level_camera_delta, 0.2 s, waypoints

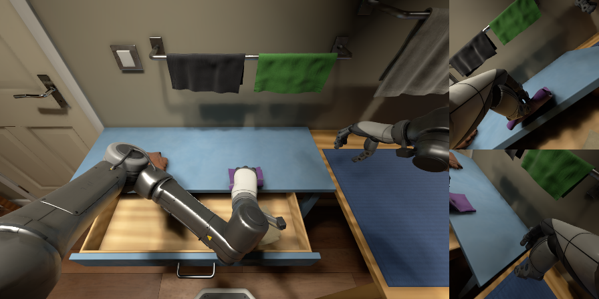R 402 460 416, -5 99 10, -47 -11 88, 47, tips 13 19 134, 25 82 136, 7 83 135, -11 83 131. L 72 540 347, 2 88 48, -5 48 -87, 1, tips 17 -42 134, 25 -59 136, 6 -60 135, -11 -54 132. Base. Head 0 47. Camera 1413, 0 73 68, 100 0 0

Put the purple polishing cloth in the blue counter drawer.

R500501500500500500499t500501500i500499499m500499500r500499500 L498467497498507500499t501491497i498507497m500504498r500501500 B500500500 E499500
